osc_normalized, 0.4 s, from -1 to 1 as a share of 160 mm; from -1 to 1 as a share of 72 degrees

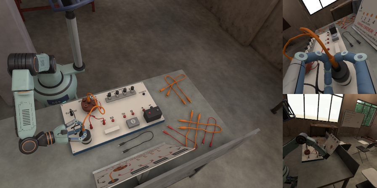R 487 109 148, -6 97 -24, 60 -16 -78, 7, tips 0 -10 130, 11 12 133, -8 -2 129. Base. Camera 979 92 1047, -52 33 -79, 43 90 10

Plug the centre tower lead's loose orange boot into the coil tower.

[-0.003, -0.005, -0.012, 0.000, 0.000, 0.000, 0.93, 0.000, -0.038, 0.038, 0.046, 0.028, 0.080, -0.047, 0.004, 0.057, 0.000, 0.000, 0.000]
